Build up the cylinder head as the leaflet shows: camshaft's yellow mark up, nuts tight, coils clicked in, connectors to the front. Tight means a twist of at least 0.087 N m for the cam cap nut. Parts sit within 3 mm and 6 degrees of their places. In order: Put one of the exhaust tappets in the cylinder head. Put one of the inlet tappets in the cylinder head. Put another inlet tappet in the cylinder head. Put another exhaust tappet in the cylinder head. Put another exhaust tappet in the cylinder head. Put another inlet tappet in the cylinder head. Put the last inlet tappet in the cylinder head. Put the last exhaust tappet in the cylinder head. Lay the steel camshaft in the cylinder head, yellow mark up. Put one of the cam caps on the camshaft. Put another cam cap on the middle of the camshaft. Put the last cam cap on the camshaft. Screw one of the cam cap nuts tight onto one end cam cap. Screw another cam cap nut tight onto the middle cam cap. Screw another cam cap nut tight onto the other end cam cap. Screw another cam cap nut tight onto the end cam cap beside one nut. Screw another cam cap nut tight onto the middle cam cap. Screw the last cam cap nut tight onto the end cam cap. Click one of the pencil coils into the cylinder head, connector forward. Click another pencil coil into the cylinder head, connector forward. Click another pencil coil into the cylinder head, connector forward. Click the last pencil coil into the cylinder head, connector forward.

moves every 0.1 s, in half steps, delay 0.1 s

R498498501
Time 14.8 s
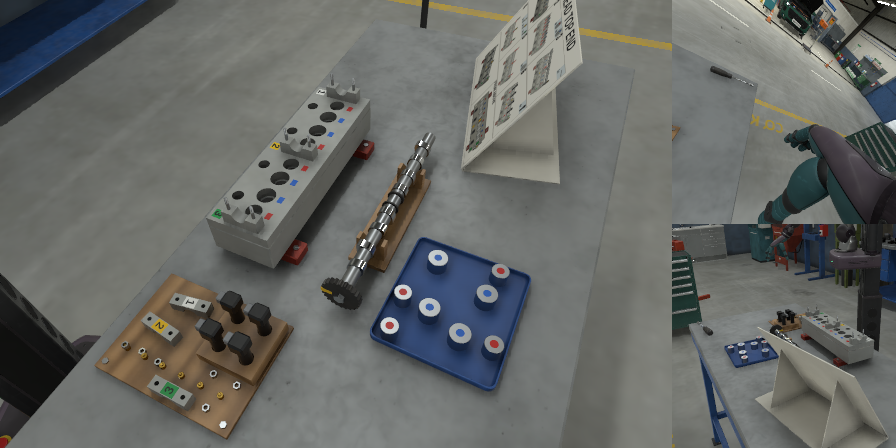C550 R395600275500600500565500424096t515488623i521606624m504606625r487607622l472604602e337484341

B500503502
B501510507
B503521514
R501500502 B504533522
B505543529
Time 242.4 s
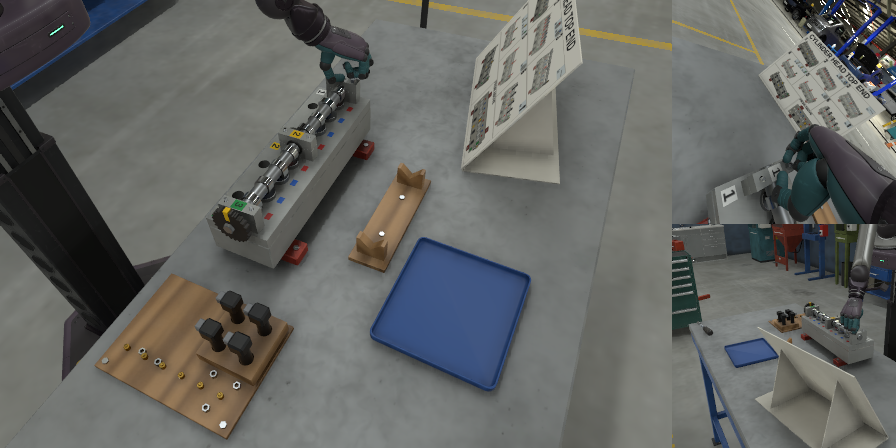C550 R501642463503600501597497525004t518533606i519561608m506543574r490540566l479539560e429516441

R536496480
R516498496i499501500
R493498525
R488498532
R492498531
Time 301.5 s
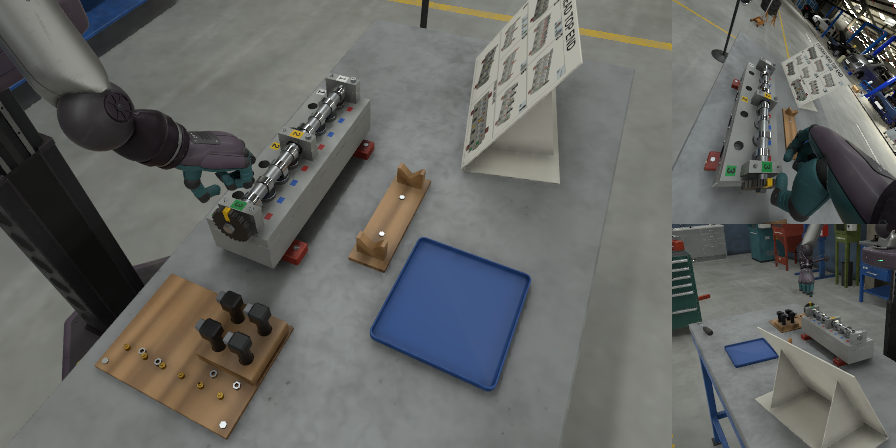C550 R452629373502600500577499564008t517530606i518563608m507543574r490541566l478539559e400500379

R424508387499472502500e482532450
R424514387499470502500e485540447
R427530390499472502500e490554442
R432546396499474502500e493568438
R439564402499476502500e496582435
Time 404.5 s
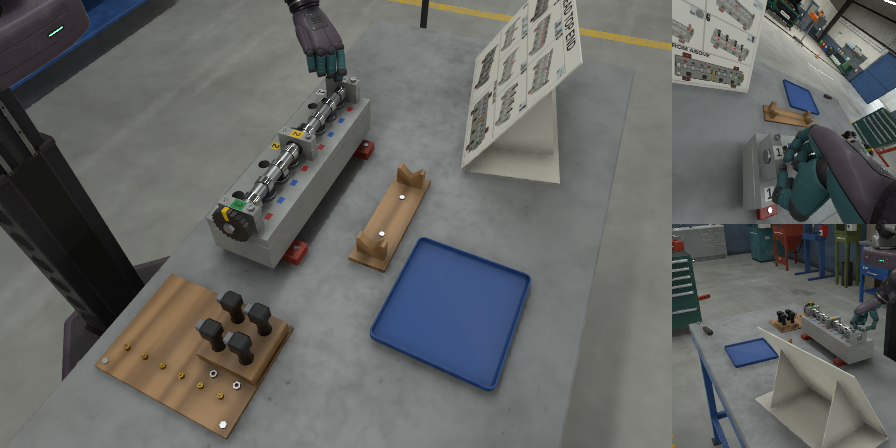C550 R492641468501600497548497413006t517532606i518562608m506543573r490540563l479539557e391564505

Rl500500502
Rr500500502
hold
hold
R497472497t500492500i499507500
R495446488t499482505i498518504
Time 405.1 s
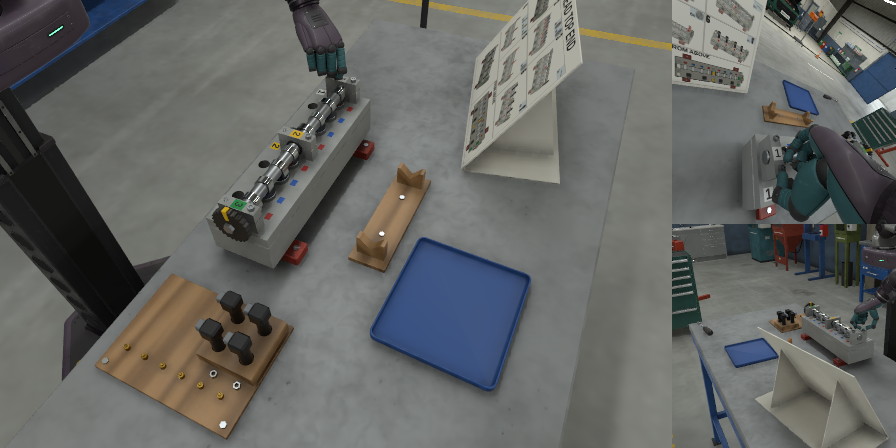C550 R492640468501600497548497413008t517531606i518564608m506543574r490540566l478539559e391565505

R483430461502498501500t497484506i497518506
R471436427502496501500t497487505
R459458396502494501500e491448504
R452480380500494500500i500501500
R451494372500494500500t500499500
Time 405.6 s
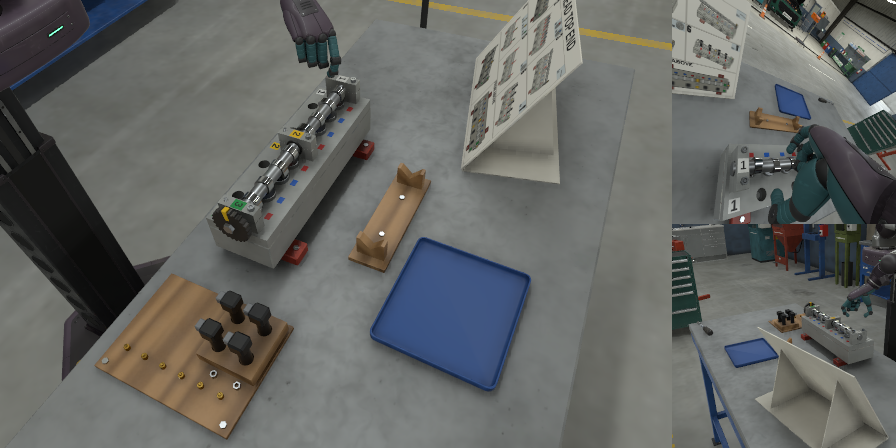C550 R486629450501600498551498414036t514511613i515582614m506543574r490540566l478539559e389553506

R451500370500494500500t501500500
R451500370500494500500e538438473
R451500370500494500500e549434461
R451500370500494500500
R451500370500494500500
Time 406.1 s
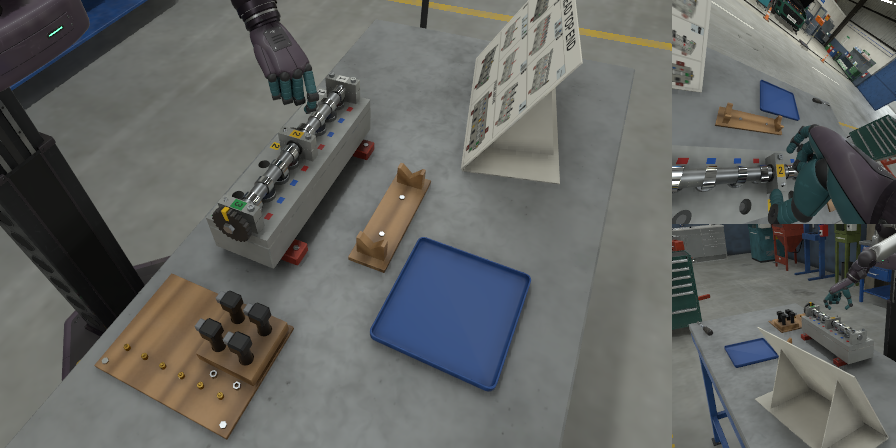C550 R477629425501600499555498417036t515512613i515582613m506543574r490540566l478539559e399538499

R449502369500494500500
R449502371500494500500
R452502382499494502500
R458498398499494502500
R462496408e532400289
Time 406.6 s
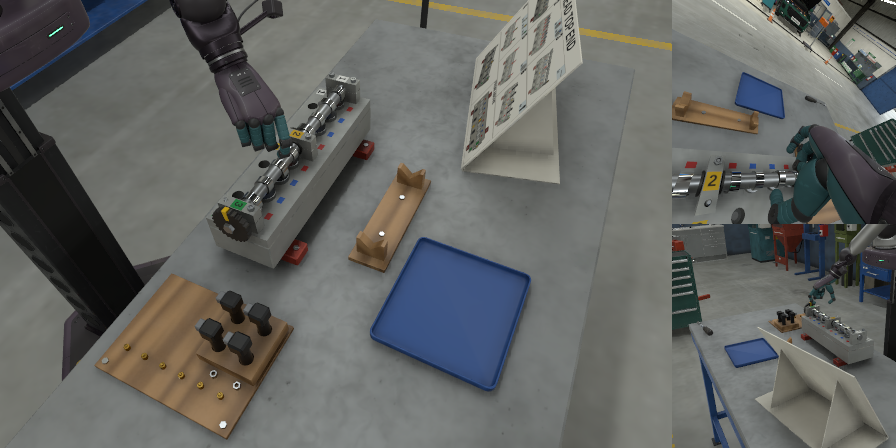C550 R466630398500600499559499419036t515512613i515582613m506543574r490540566l478539559e416508463

R463494402500494500500e515428299
R460496391501494498500e504452309
R457498379501492498500e491466312
R452500374e478478321
R451500372502492501500e465488332
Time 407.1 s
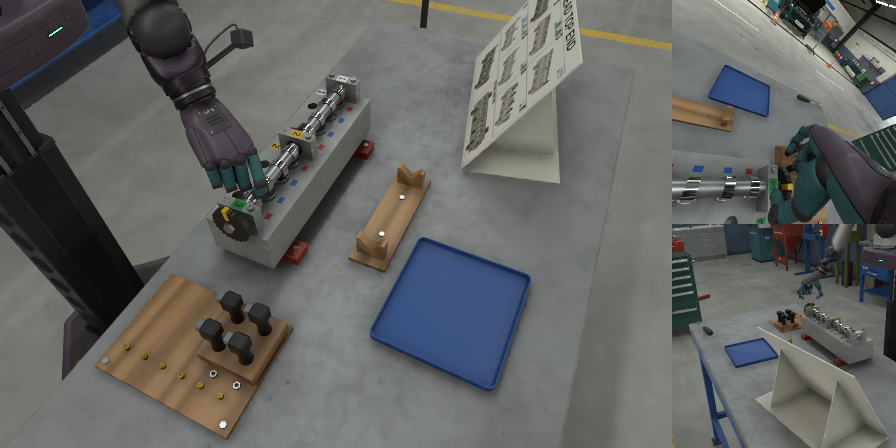C550 R459630376500600499562499422036t515512613i515582613m506543574r490540566l478539559e416497422

R451502372502492501500
R451514372505492503500
R450528375509492506500
R452550382515492514500
R454568389522490520500
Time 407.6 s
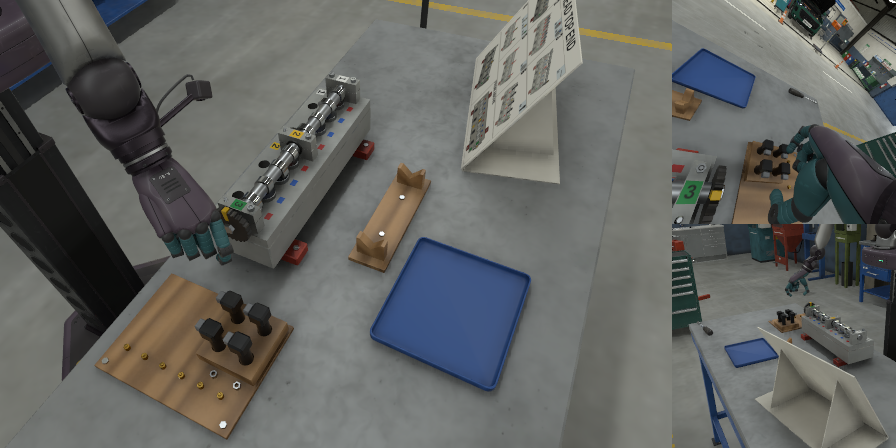C550 R448636347494600505567508426036t515512613i515582613m506543574r490540566l478539559e407499390

R459584403527490523500
R464592414528488526500
R471602435522490520500
R479606455513494512500
R485596478
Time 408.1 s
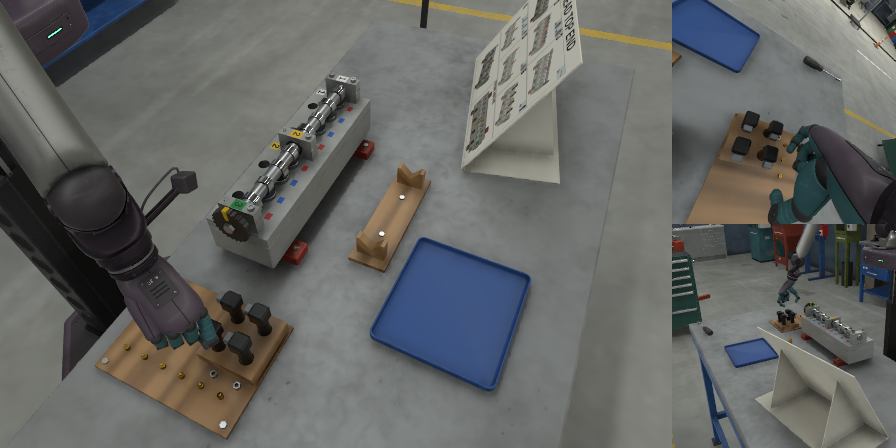C550 R441654333479596520569529434036t515512613i515582613m506543574r490540566l478539559e403518367

R492576490
R499546498
R498522501
R499506502
hold
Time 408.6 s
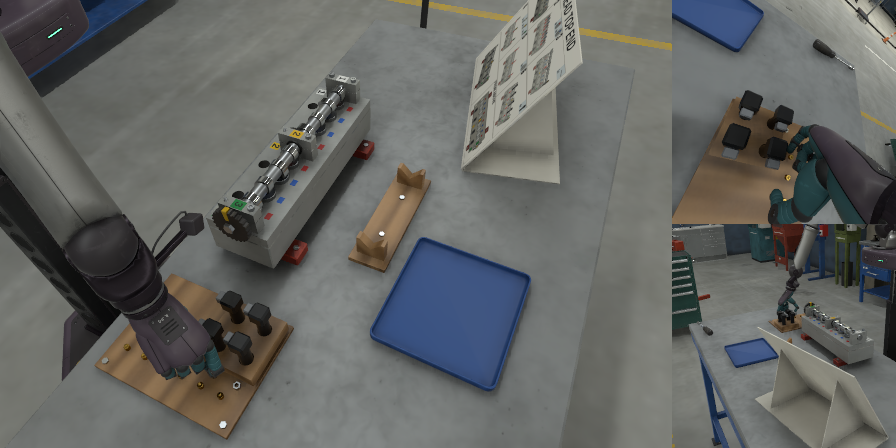C550 R441665332479596521569530434036t515512613i515582613m506543574r490540566l478539559e404527362

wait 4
R499498502
hold
hold
hold
R502514499
R505528497
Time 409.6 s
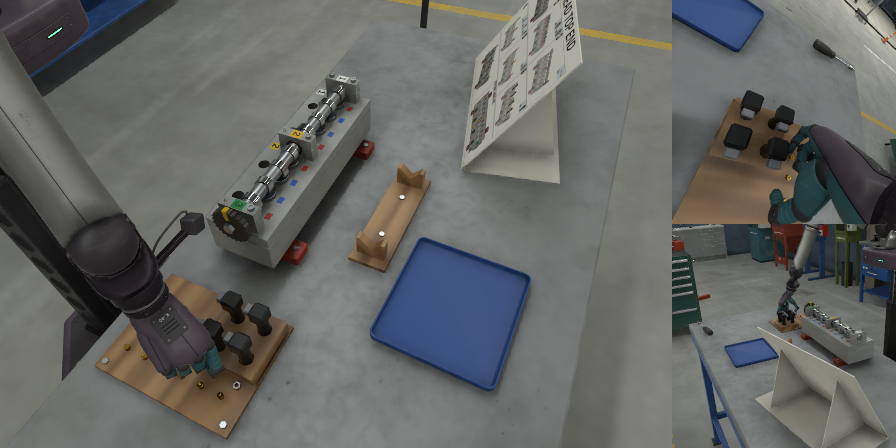C550 R441665332479596520569529434036t515512613i515582613m506543574r490540566l478539559e404527362

R505528497
hold
hold
R498498501
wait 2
R498500501
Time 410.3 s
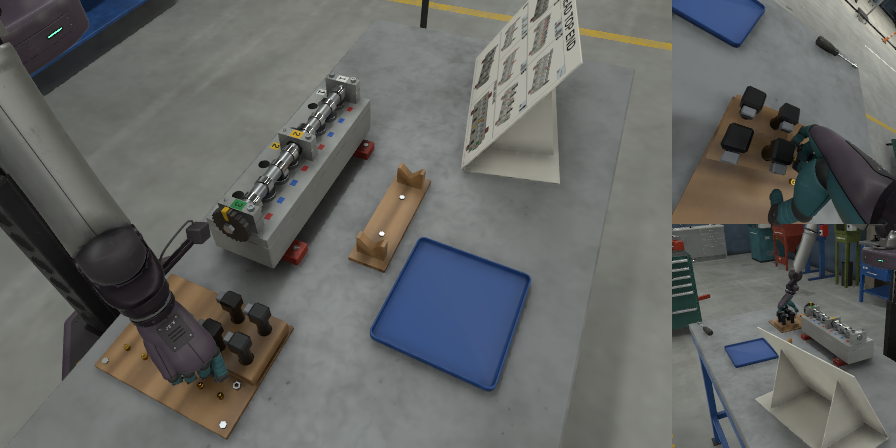C550 R442669331479596521569529434036t515512613i515582613m506543574r490540566l478539559e405530362

R498504501
R498506501
R498506499
R500504500
hold
R499502502
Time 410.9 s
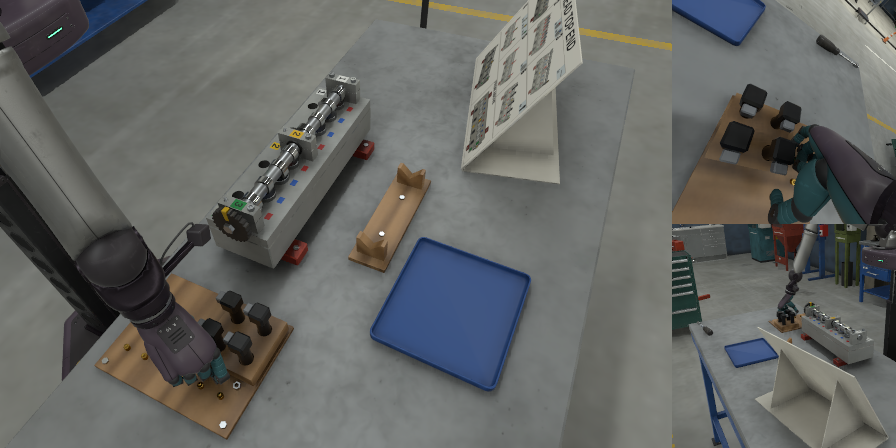C550 R442670331479596521569529434036t515512613i515582613m506543574r490540566l478539559e405532361

R498502501
R498504501
hold
R498498501
Ri500502501
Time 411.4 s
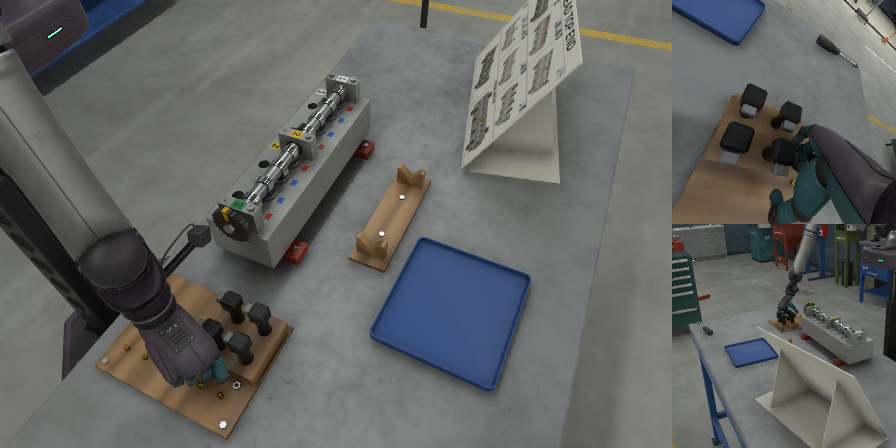C550 R442670331479596520569529434036t515512613i515581613m506543574r490540566l478539559e405532361

hold
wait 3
R497500503
R485500509
R472500513
R460500519
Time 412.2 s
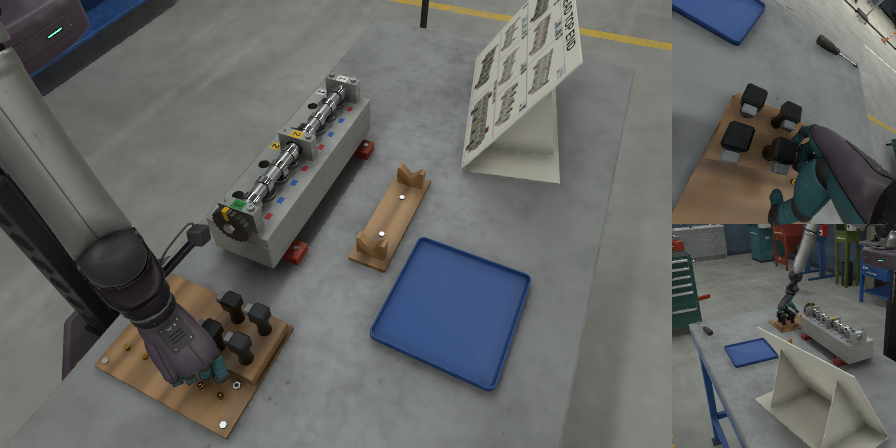C550 R441670332479596520569529434037t515511613i515583613m506543574r490540566l478539559e405531361

R458500520
R457500522
R460500521
R459500522
R461500525
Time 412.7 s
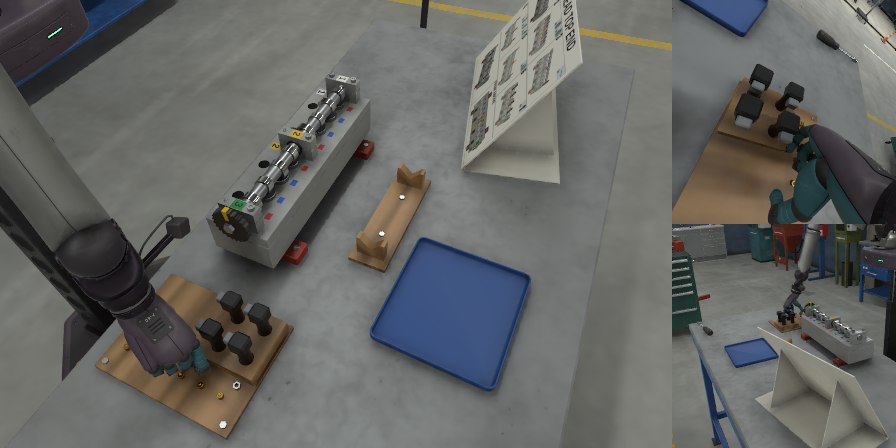C550 R432670336479596520569529434037t515511613i515583614m506543574r490540566l478539559e401528359

R462500527i500499500
R464500528
R465500530
R465498530
R467498531
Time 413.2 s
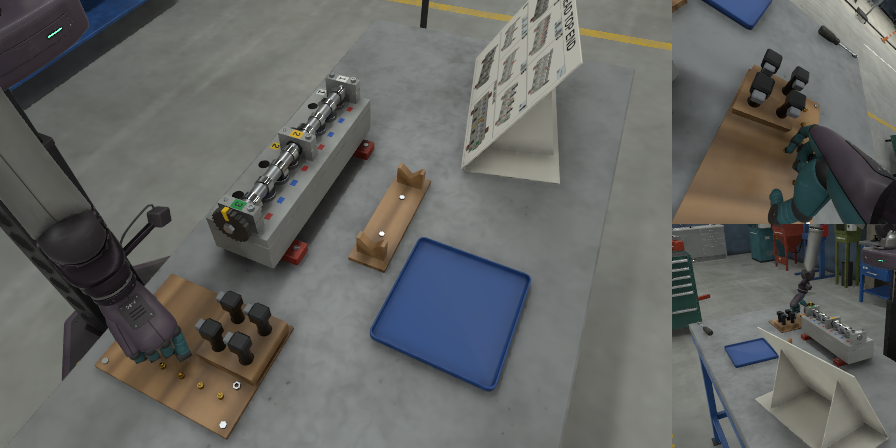C550 R425670342479596520569529434036t515512613i515582613m506543574r490540566l478539559e398527358

R473496526t501505494i501495494
R483484516500498500500t502512494i502489494
R495470505497496497500i502489496
R503474495492488490500t501510498i501490499
R509486490488480482500t501508499i500495500
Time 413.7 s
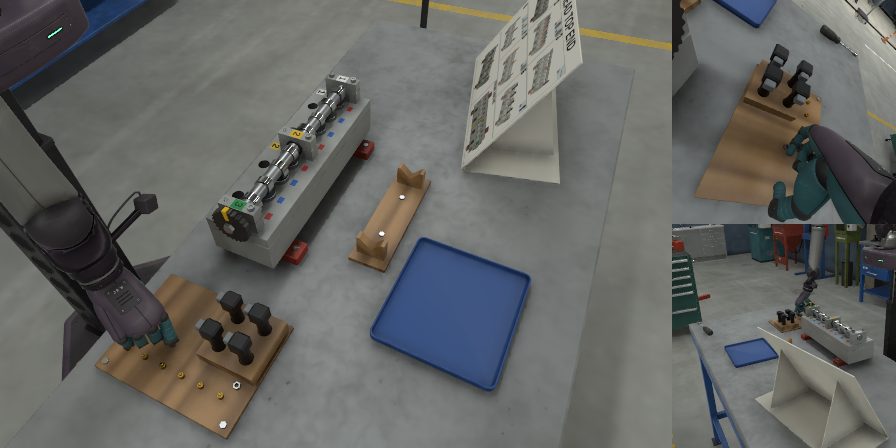C550 R421667345480596519570528435020t517522607i517571608m506543574r490540566l478539559e395523358

R510502486485472478500i501495500
R512508485484470475500i500498500
R514510485484472475500t500498499i501493498m500500499r500501499l500500499
R514510485485474478500t500498500i500498500m500501500r500501500l501500500
R511508488488480482500t500500499i500497499
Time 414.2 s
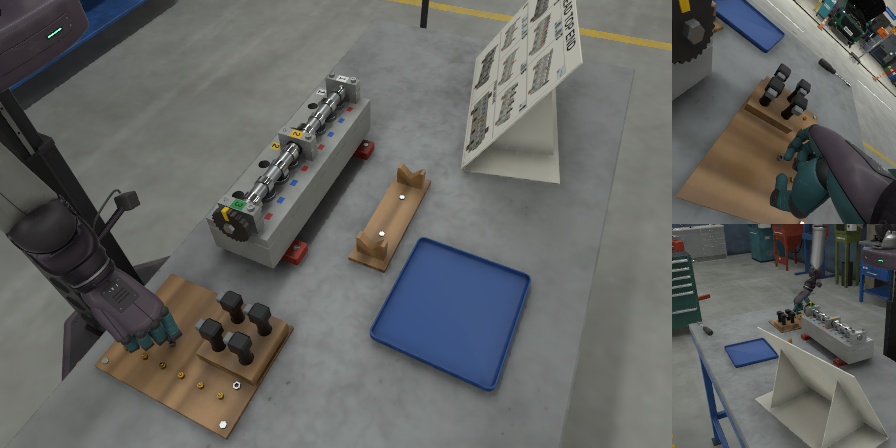C550 R424668341493600506585509448010t517528606i518563607m507543574r490540566l478539559e381529348

R506506493491486487500t501509497i502492496m500500498r500500498l500500499
R503502497494492492500t500501500i500499500m499500500r499500500l499500500
R500500500497496495500t500505499i500497499m500500498r500500498l500500499
Rt500498502i499506503m500500502r500500501l500500501
hold
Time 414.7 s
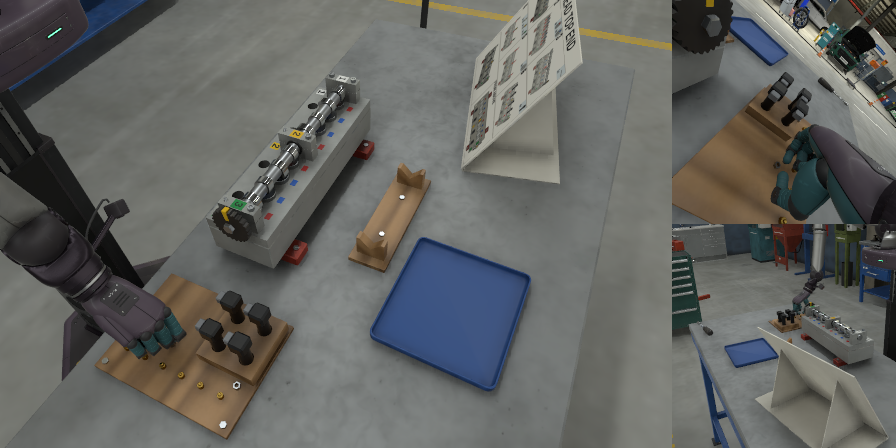C550 R426669340500600500589500455004t517533605i518559606m506544572r490540565l479539559e376533346

hold
hold
R500502500500492500500
R502506499500480500500
R505510497500468500500
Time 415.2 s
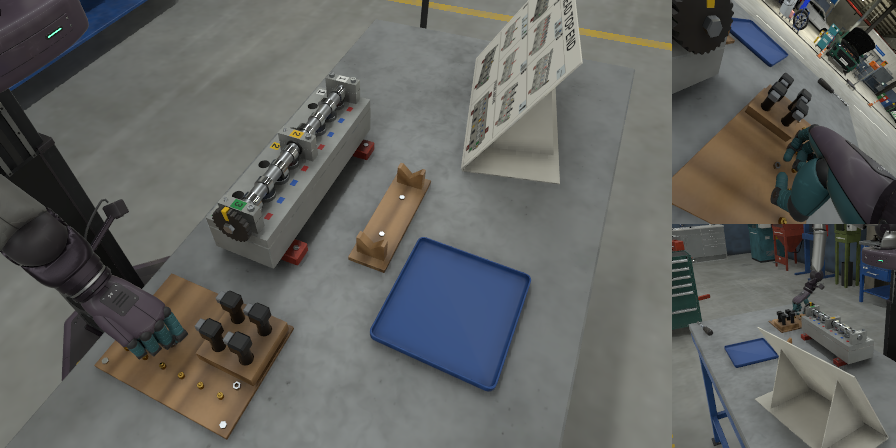C550 R426669340500600500590500457008t518531606i518564608m506544575r490540566l478539560e374534345

R507512498500460500500
R509512498500454500500
R509512498500454500500
R505512497500462500500
R503512495501472498500
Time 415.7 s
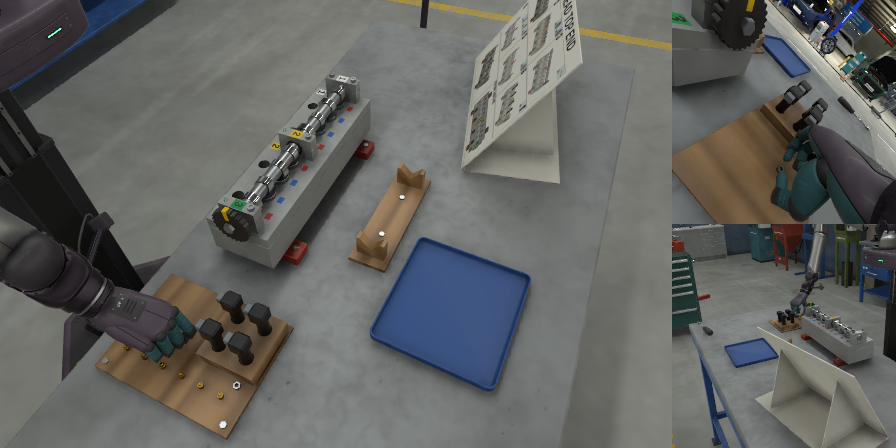C550 R428673339499600500599501489008t518531606i518564608m506544575r490540566l478539560e355545340

R501518496501484498500
R501522498
R499518502
hold
hold
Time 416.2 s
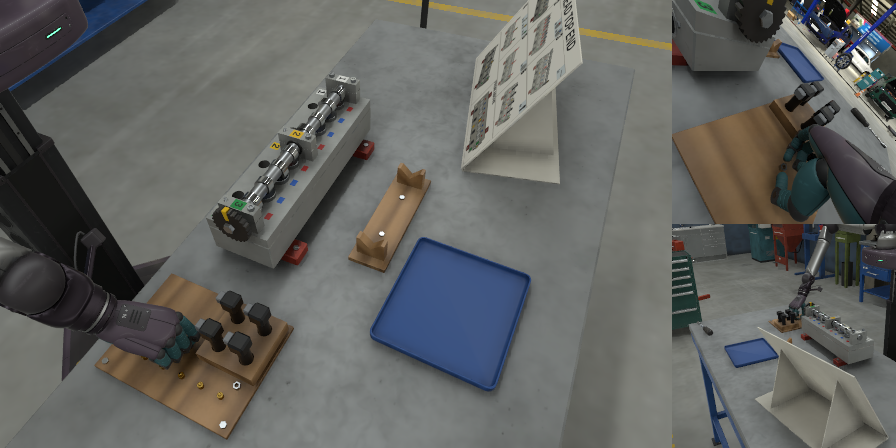C550 R428676338500600500600500496008t518531606i518563608m506544575r490540566l478539560e344557340

Rt500505500i500495500
hold
R498502501
Ri501496500
Ri501496500
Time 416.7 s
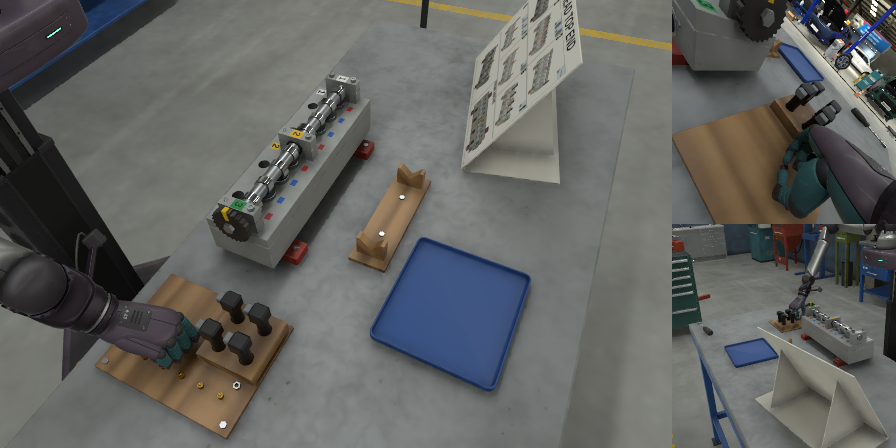C550 R429676338500600500600500496001t518535606i518559607m506544574r490540566l478539560e343558340

Rt500497500i500500501
Rt500500499i500499499m500500498r500500499l501500499
Rt500502498i500499499m500500497r500500497l501500497
Rt500503499i500497499m500500497
Rm500500497r500500497l500500497
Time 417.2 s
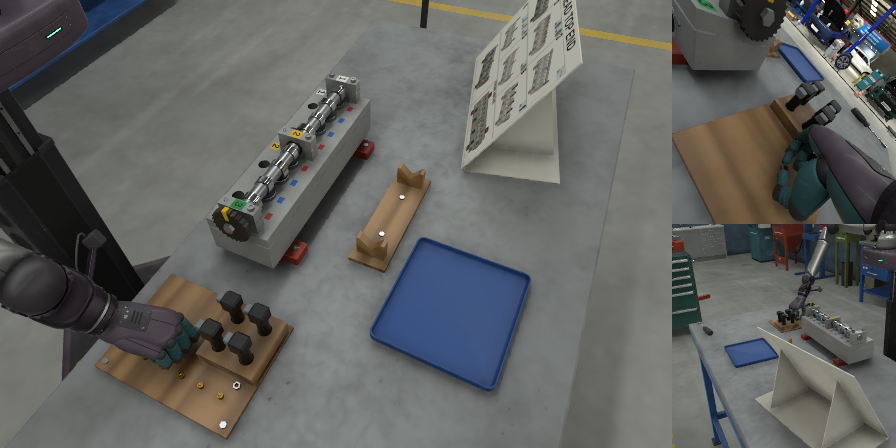C550 R428676338500600500600500496001t518535605i519557607m506544572r490540564l479539558e343558340

Rm500500497r500500497l500500498
Rt500503499i500497499m500500497l500500498
Rm500500497r500500497l501501498
Rm500500497l500501498
Rm500500497r500501498l500501498
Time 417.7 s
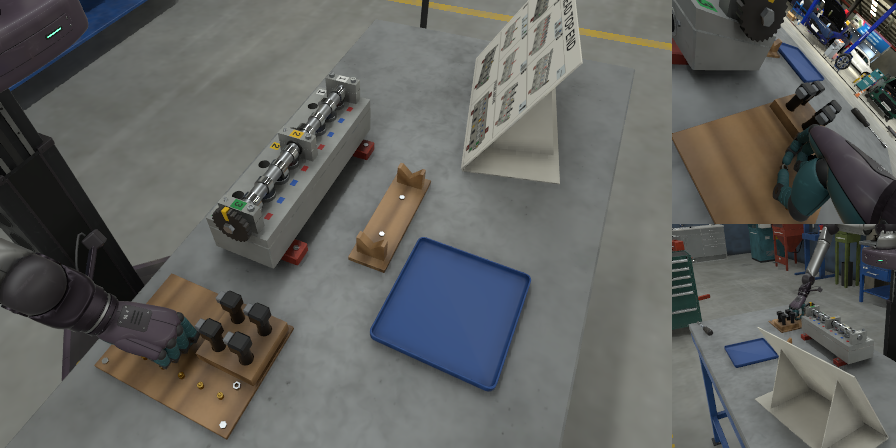C550 R428676338500600500600500496000t517535605i519557607m507544568r490540560l479540554e343558340

R498486501
R498460501m500501498r499501499l500501499
R499424502
R499392504
R502374507i501496499r500501499
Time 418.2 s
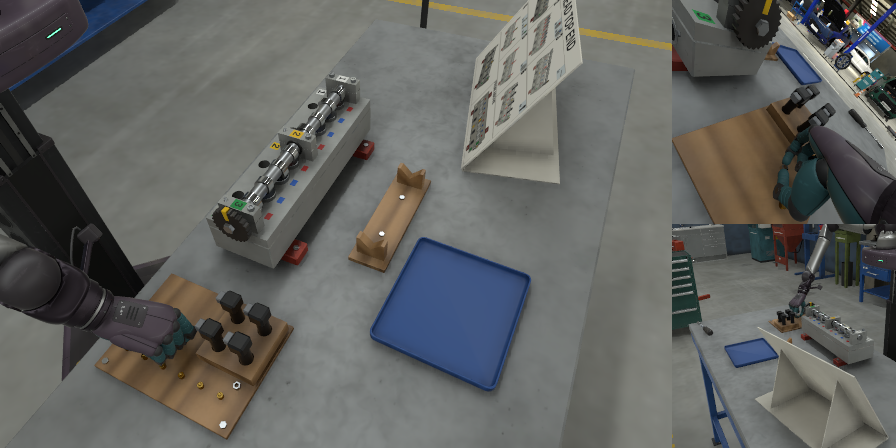C550 R428666338500600500600500496000t517535606i519557607m507545564r490541558l478541552e343548340

R505366514
R518372534500502500500
R531386557499506502500
R545402582500510500500
R554414596500514500500
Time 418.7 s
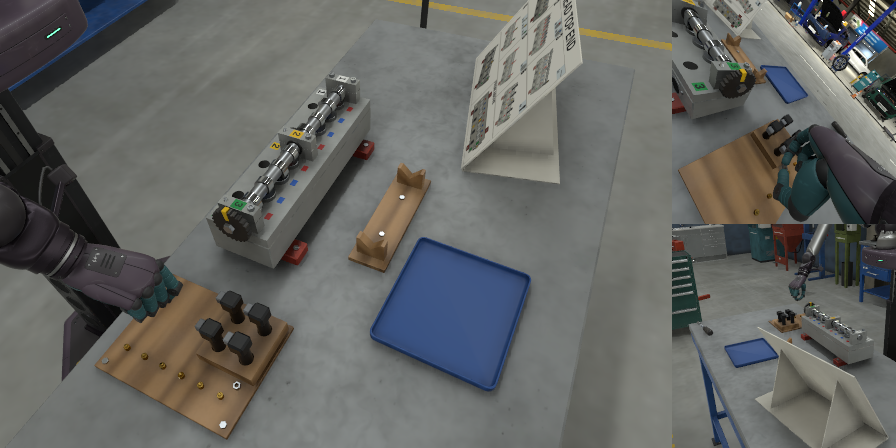C550 R433640346500600500600500493000t517535606i519556608m507545564r490542557l478541552e352519348

R557428606500514500500
R558440610500514500500
R559458616500512500500
R560474621500510500500
R559488625500508500500
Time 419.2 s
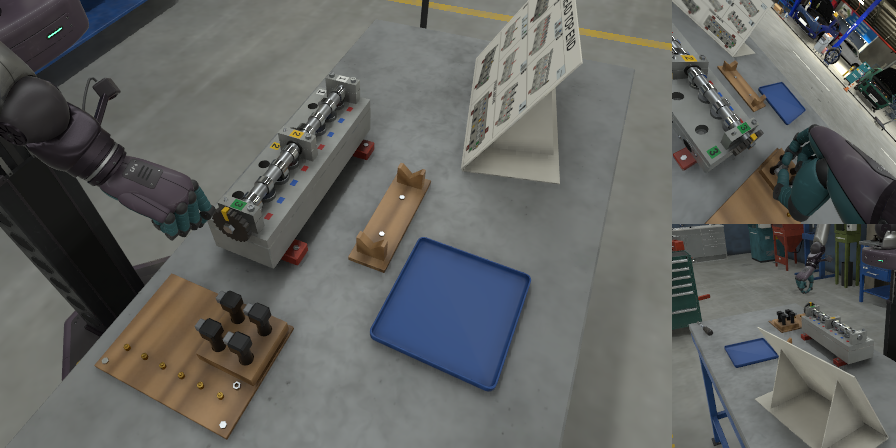C550 R446629369500600500599500484000t517535606i519556608m507545564r490542557l478541552e385496373

R558498627500506500500
R556504626498506499500
R556506626498506499500
R556506628498506499500
R556506628500506500500
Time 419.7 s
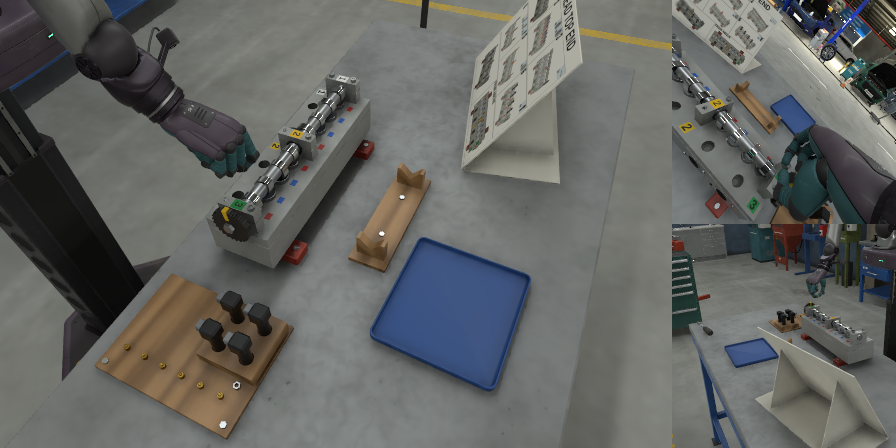C550 R458629396500600500598500479000t517535606i519556608m507545564r490542557l478541552e406493399

R554506626500506500500
R555506624500506500500
R548510610500506500500
R539518591
R524528560500504500500
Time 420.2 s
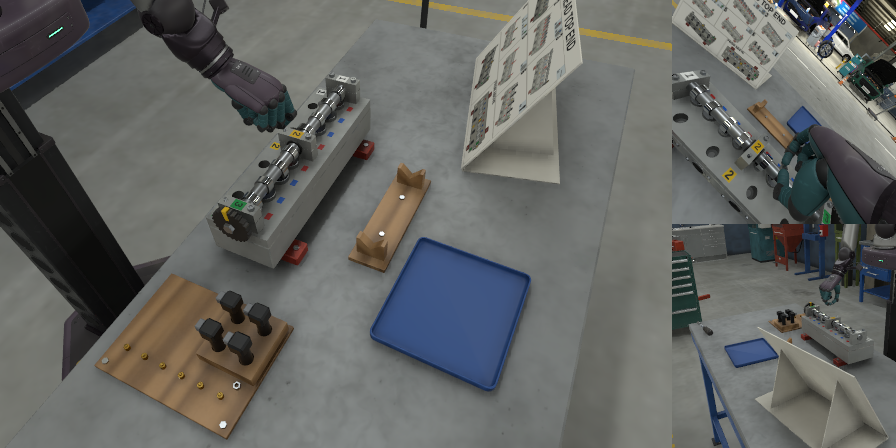C550 R470632421500600500597500475000t517535606i519556608m507545564r490542557l478541552e416496426

R512538532
R505538514
hold
hold
hold
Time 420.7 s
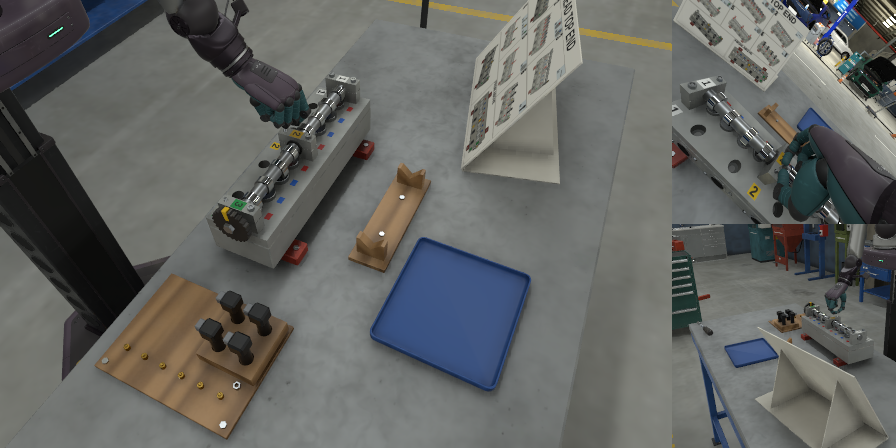C550 R472638425500600500596500474000t517535606i519556608m507545564r490542557l478541552e421502430

R496498499
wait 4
R497498497
Rt501503500i500496498
hold
hold
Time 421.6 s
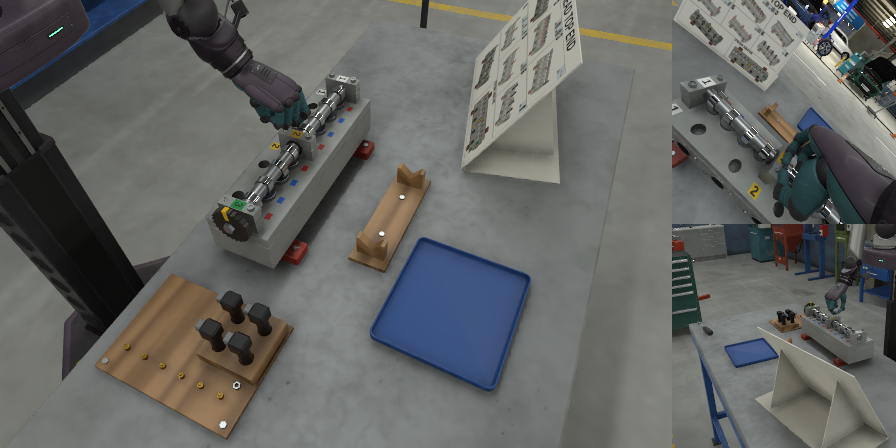C550 R472638425500600500596500474000t518535606i519556608m507545564r490542557l478541552e421502429

R496500499
R497504497
R497508497
R499510498
R498510499
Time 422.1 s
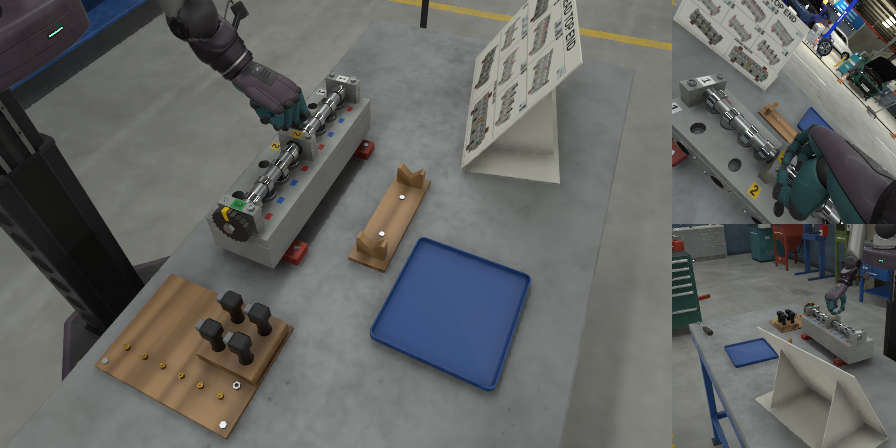C550 R472639425500600500596500474000t518535607i519556608m507545564r490542557l478541552e421503429

R498510499
R496508499
R496508499
hold
hold
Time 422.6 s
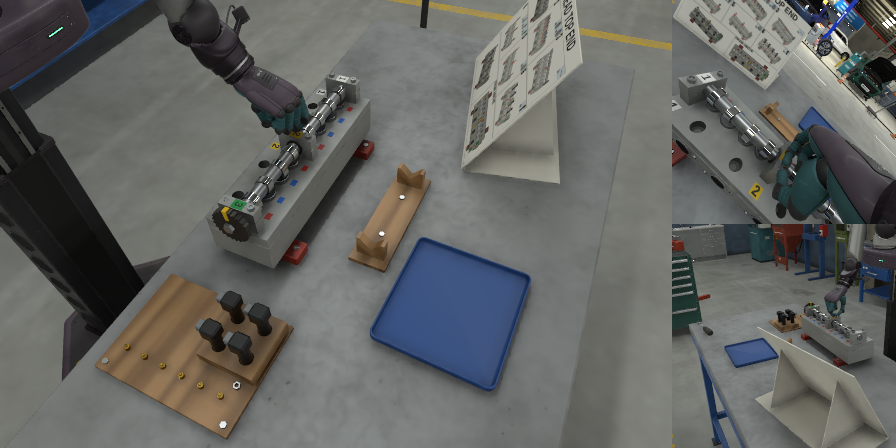C550 R472641425500600500597500474001t518535607i519556607m507545564r490542557l478541552e423504429

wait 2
Rt500503499i500498499
Rt500501500i500499500
R496500499t500499500i500501500
Rt500496501i500503500
hold
Rt500498500
Rt500501499i499502500m500499503r500500502l500500502
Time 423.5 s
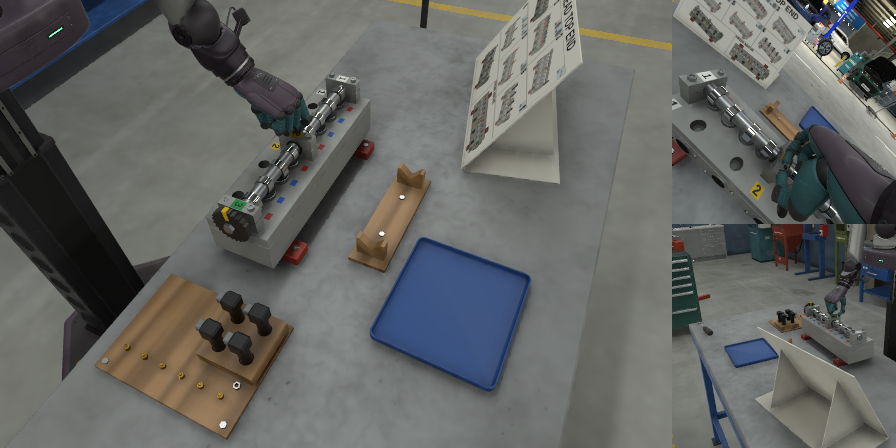C550 R472641425500600500596500474005t518531608i519559607m507545564r490542557l478541552e423504429

Rm500499506r500499504
R495498503m500500506r500499503l501497503
R488498515498500493500i500501501m500500503r500500502l500499503
R480498528497500489500m500500502r500500502l500500503
R483500518m500500502l500500503
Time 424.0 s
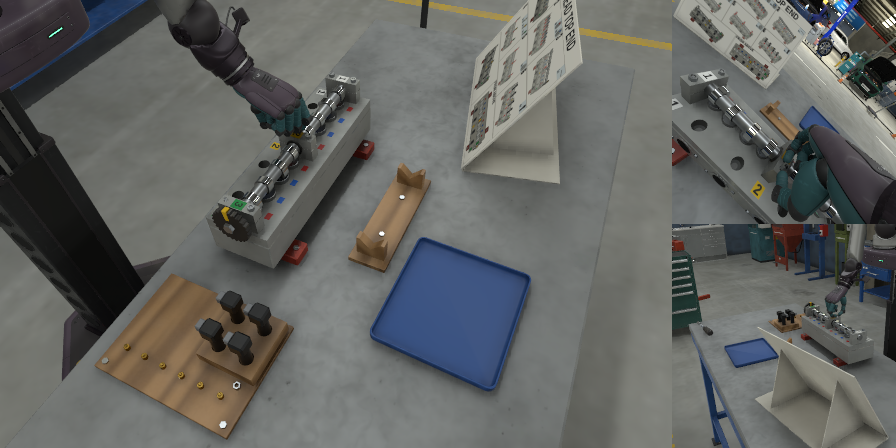C550 R471641426502600500596498474005t518533607i518561608m507544570r490541561l478540556e423504431

R488500499m500500504r500500502
R495500480i500499499r500500502
R492500473r500500502l501500501
R487500470
R484500467r500499501
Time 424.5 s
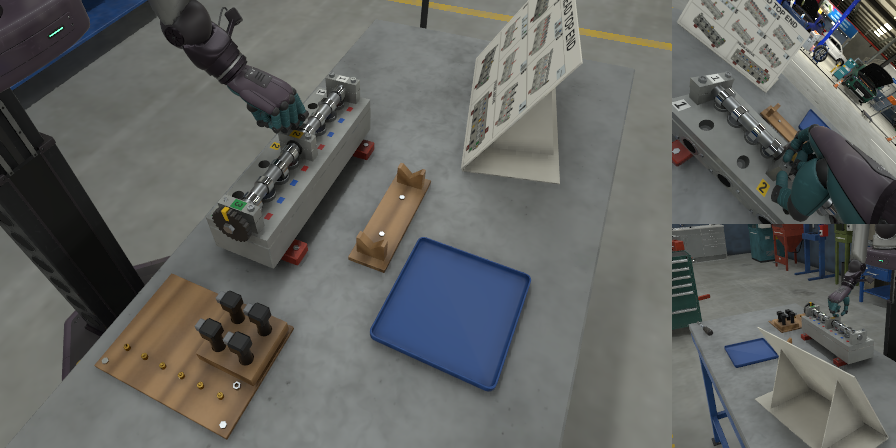C550 R470641425505600498596495474006t518533607i518564609m507544574r490541565l479539559e423505429

R503498474r500499501
R529498483i500497499
R535498499
R522500512i500500501
R507498522i500501500
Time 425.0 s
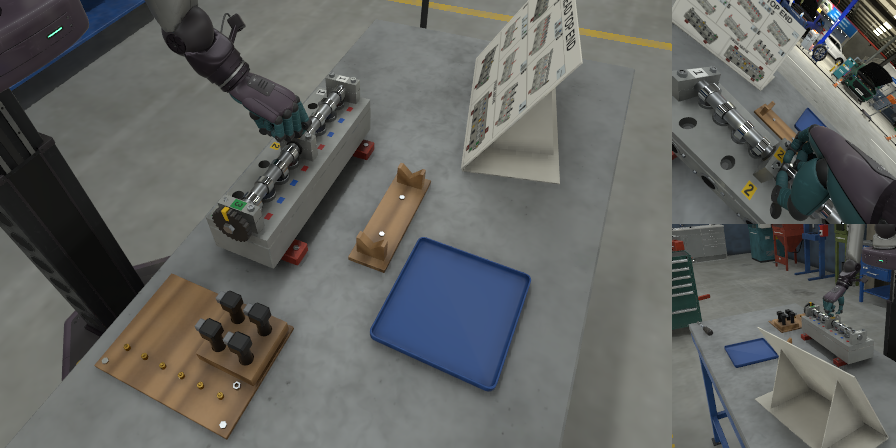C550 R473642422504600499596496474005t517532607i518560607m507544574r490540565l479540559e424505427

R504498526
R509498527i500501500
R511498528t502502499
R492498523t503502499
R465498516t501503499
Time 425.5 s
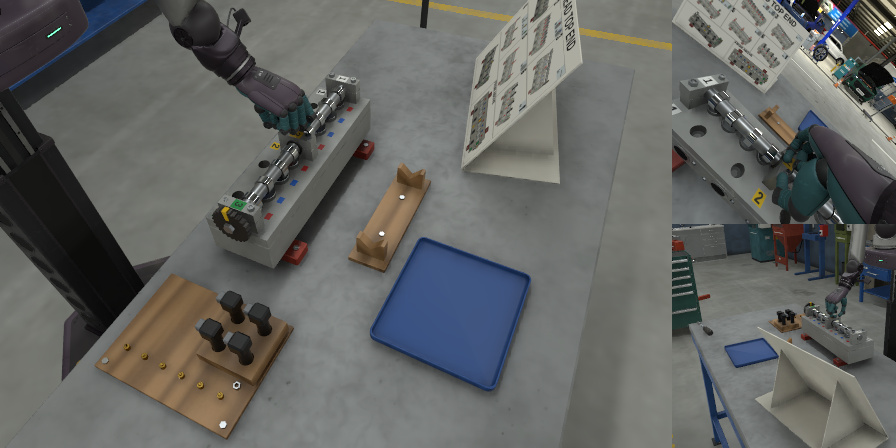C550 R475642428505600499596495474006t518532607i518561608m507544574r490540565l479540559e424506432

R461498500t500501500
R473496485
R488498474t499499500
R493500471
R487500470
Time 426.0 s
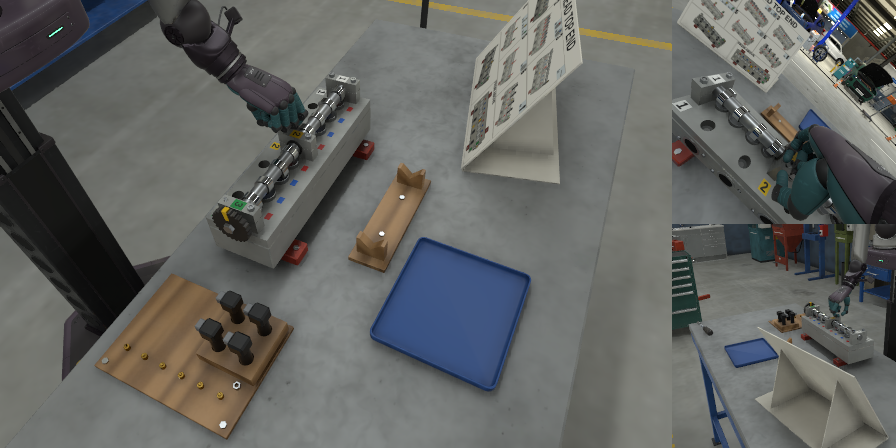C550 R470641427505600499596495474005t518533606i518563608m507544574r490540565l479540559e423505430

R483500469
R504498476i500496499
R529498485
R535500499
R522500512i500501500
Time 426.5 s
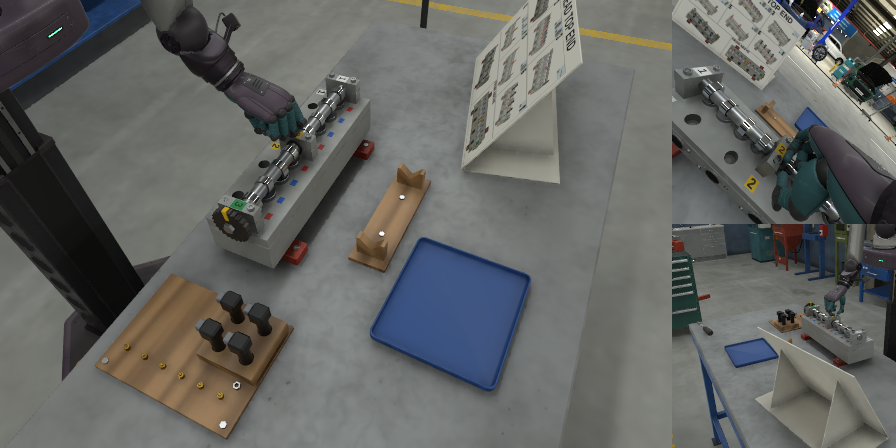C550 R472641422505600499596495474005t517533606i518561608m507544574r490540565l479540559e424505427

R507498522i500501500
R504498526
R509498527
R511498528t503502499
R492498523t504502499
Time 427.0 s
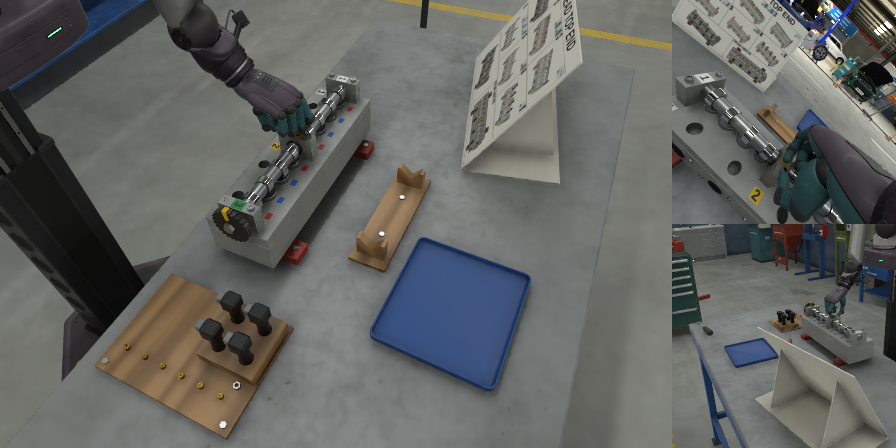C550 R474641427505600499596495474006t517532607i518561608m507544574r490540565l479540559e424506431

R467498514
R461498500
R473496485t499500500
R488498476
R492498473
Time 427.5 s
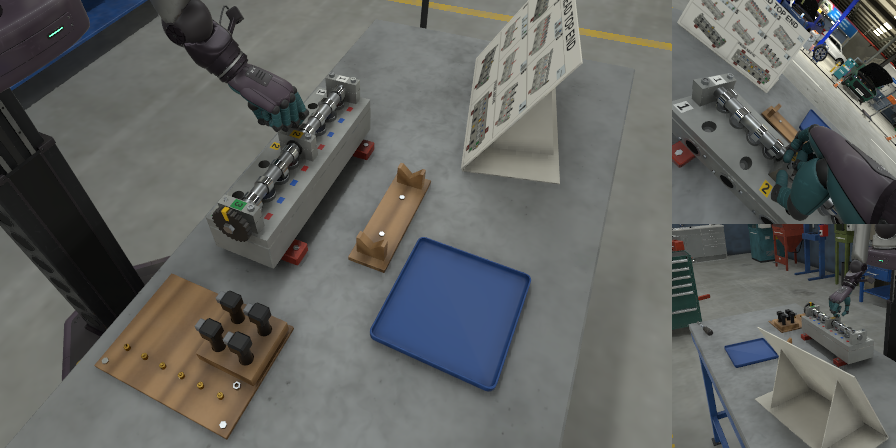C550 R470641428505600499596495474004t518533606i518561608m507544574r490540565l479540559e423505431

R487500470
R483500469
R505500474i500496499
R529498483i500496499
R535498499
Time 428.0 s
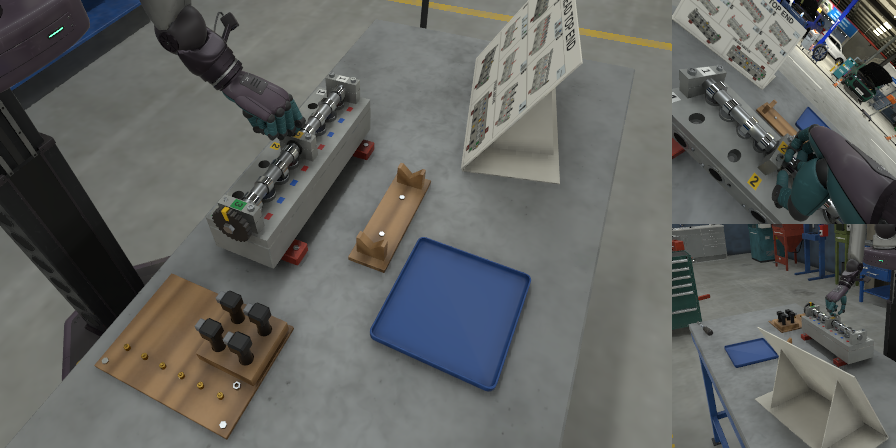C550 R471641422505600499596495474004t517533606i518561608m507544574r490540565l479540559e423505427

R520500511i500500499
R507498522i500501500
R504498526t501500500
R509498527t502501500
R512498526
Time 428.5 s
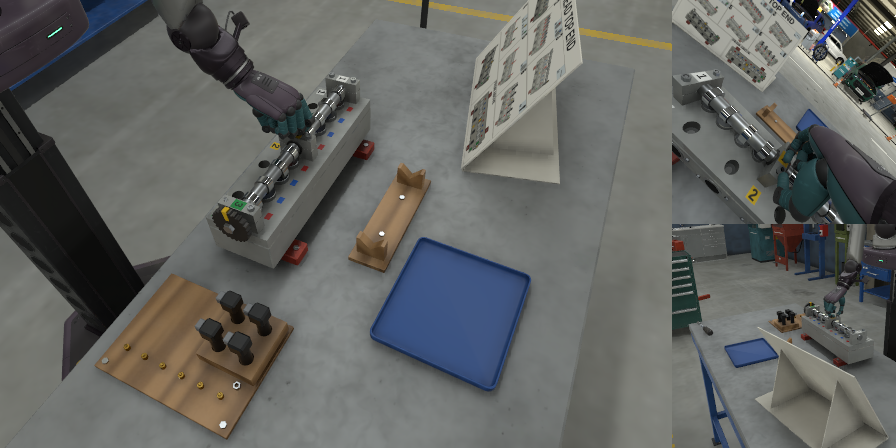C550 R473642425504600499596496474006t515532607i518561608m507544574r490540565l479540559e424506430

R499496510t504502499
R482496491
R473496483t501501499
R481496487t499500500
hold
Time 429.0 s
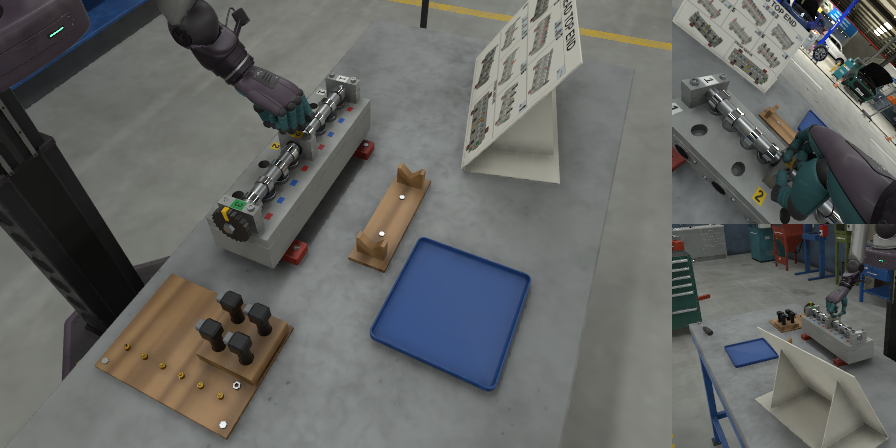C550 R472641426505600499596495474004t519533606i518561608m507544574r490540565l479540559e423505430

hold
hold
R488500513
R481500524
R483500518
